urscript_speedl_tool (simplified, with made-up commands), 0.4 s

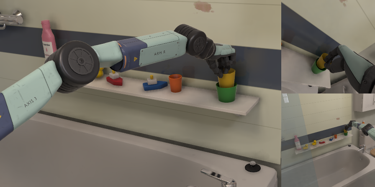R 212 509 1353, 23 94 25, 65 -34 68, 0, tips 15 39 124, 23 52 125, 7 54 125, -10 43 56, -22 42 51. Camera 612, -3 38 92, 100 9 0

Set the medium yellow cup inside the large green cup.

speedl(in_tool([-0.003, -0.018, 0.044, 0.02, 0.01, 0.00]), a=5)
rq_move(255)
set_thumb([0.000, 0.000, 0.000])
set_index([0.000, 0.000, 0.000])
set_middle([0.000, 0.000, 0.000])
set_ring([0.000, 0.000, 0.000])
set_little([0.000, 0.000, 0.000])
